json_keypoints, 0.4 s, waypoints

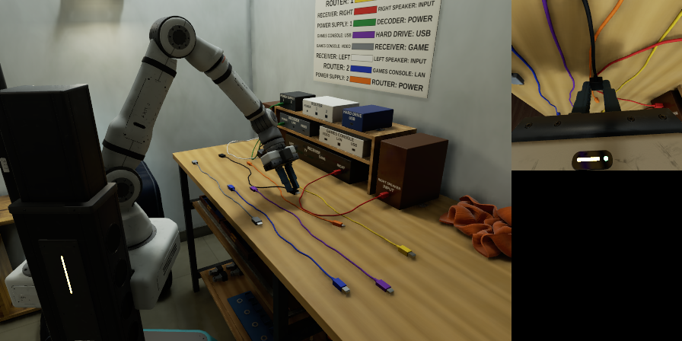R 231 -468 54, -42 -39 -82, 67 -74 0, 19. Base. Camera -763 -423 491, 93 6 -36, 5 -100 -3
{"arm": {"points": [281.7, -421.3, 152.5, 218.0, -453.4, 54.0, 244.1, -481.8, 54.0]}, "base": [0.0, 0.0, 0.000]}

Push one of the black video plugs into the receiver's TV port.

{"arm": {"points": [365.3, -397.1, 162.9, 333.5, -456.1, 62.9, 352.3, -462.9, 62.9]}}
